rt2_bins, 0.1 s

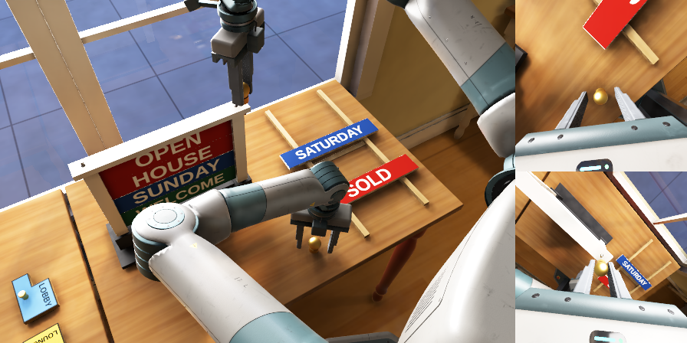R 628 -151 360, 0 0 -100, 24 -97 0, 30. L 382 -116 23, 0 0 -100, -88 -48 0, 65. Base. Camera 179 340 951, 39 -47 -79, -78 -63 -2

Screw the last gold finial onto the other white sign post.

0 128 128 128 128 128 128 215 128 128 128 128 127 128 196 128 128 128
